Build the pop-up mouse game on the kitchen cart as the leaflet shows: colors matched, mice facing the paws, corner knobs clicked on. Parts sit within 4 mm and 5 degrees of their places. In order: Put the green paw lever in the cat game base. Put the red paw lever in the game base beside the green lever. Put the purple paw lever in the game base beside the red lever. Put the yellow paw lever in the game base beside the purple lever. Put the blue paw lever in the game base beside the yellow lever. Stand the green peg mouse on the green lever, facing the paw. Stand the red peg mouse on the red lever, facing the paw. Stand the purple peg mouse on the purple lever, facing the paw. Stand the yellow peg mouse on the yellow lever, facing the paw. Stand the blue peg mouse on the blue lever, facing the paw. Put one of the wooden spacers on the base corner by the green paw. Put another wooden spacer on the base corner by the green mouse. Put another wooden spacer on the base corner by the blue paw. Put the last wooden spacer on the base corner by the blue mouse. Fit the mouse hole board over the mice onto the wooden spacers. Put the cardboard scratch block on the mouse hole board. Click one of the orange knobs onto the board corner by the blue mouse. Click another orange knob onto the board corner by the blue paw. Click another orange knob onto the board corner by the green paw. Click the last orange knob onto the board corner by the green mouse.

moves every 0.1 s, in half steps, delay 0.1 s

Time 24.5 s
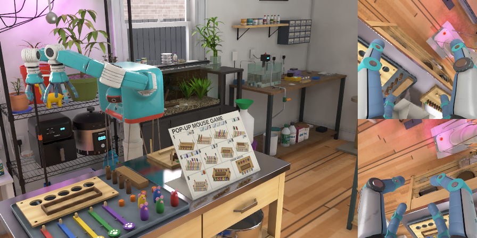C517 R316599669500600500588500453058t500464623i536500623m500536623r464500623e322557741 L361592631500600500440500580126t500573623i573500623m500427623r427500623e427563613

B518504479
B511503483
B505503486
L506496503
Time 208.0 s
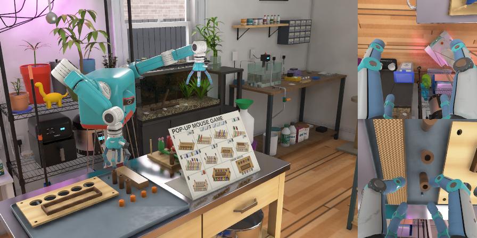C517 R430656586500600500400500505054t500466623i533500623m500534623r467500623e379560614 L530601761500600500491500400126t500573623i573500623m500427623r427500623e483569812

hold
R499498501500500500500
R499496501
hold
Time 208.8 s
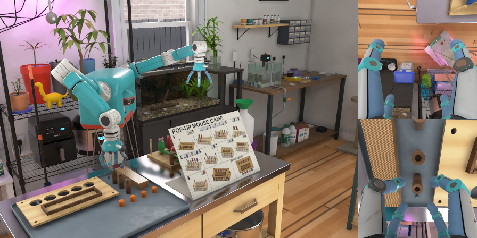C517 R429657585500600500400500505054t500466623i533500623m500534623r467500623e379560614 L530601761500600500491500400126t500573623i573500623m500427623r427500623e483569812

hold
hold
hold
R497504500t500504500i495500500m500494500r504500500
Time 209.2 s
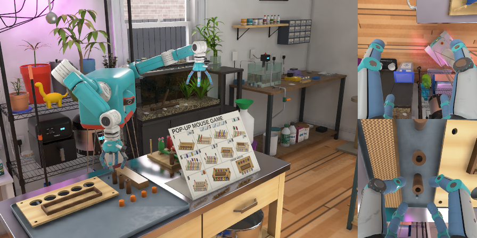C517 R430657585500600500400500505054t500466623i533500623m500534623r467500623e379560613 L530601761500600500491500400126t500573623i573500623m500427623r427500623e483569812

R496512502
R496516502t500504500i495500500m500494500r504500500
R497516500t500504500i495500500m500494499r504500500
R497514500t500504500i495500500m500494499r504500500
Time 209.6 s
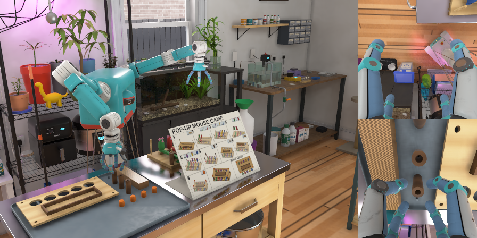C517 R429661585500600500400500505043t500471623i528500623m500528623r471500623e380561612 L530601761500600500491500400126t500573623i573500623m500427623r427500623e483569812

R499514501t500504500i495500500m500495500r504500500
R499514501t500504500i495500500m500496500r504500500
R500514500t500504500i495500500m500496500r504500500
Rt500504500i495500500m500495500r504500500
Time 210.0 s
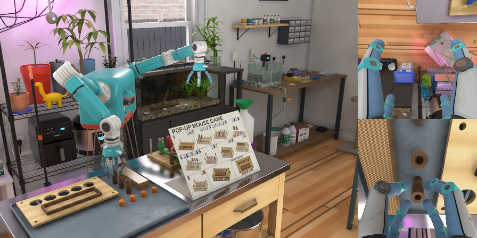C517 R429664585500600500400500505033t500476623i522500623m500522623r476500623e382563611 L530601761500600500491500400126t500573623i573500623m500427623r427500623e483569812

Rt500504500i495500500r504500500
Rt500504500i495500500m500495500r504500500
Rt500504500i495500500m500495500r504500500
Rt500504500i495500500m500495500r504500500
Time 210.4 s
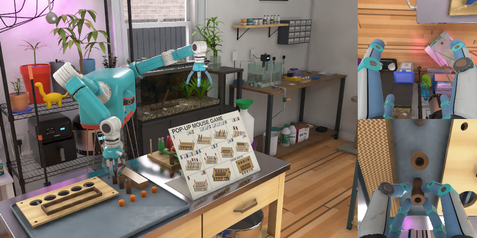C517 R429664585500600500400500505023t500481623i517500623m500517623r480500623e382563611 L530601761500600500491500400126t500573623i573500623m500427623r427500623e483569812

Rt500504500i495500500m500495500r504500500
Rt500504500i495500500m500495500r504500500
Rt500502499i496500498m500496498r503500499
Rt500507496i488500493m500488493r511500494
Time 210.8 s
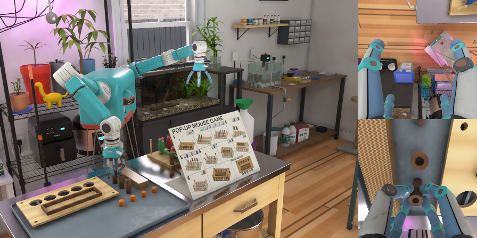C517 R429664585500600499400500505018t500483624i514500624m500515624r482500624e382563611 L530601761500600500491500400126t500573623i573500623m500427623r427500623e483569812

Rt500512493i482500489m500482489r518500490
R497492500t500513493i481500489m500481489r519500490
R497482500
R500462500
